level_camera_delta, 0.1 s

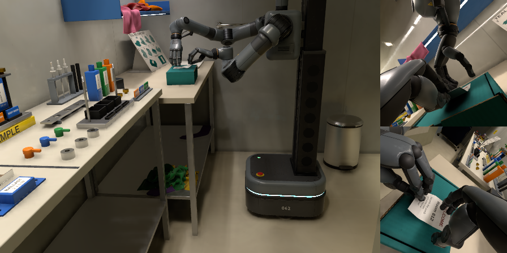R -82 284 1970, 2 100 6, -17 6 -98, 52, tips 17 12 123, 27 81 125, 6 81 124, -16 81 121. L -13 283 1939, -77 64 -7, 63 77 9, 0, tips 17 -39 123, 24 -48 124, 6 -51 125, -12 -44 119. Base. Camera 1187, -2 33 94, 100 5 0

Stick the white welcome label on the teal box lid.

R499513496500500500501t500500500i500500500m500500500r500500500 L498502499500500499500t507465481i498526485m500512493r500505497 B500500500
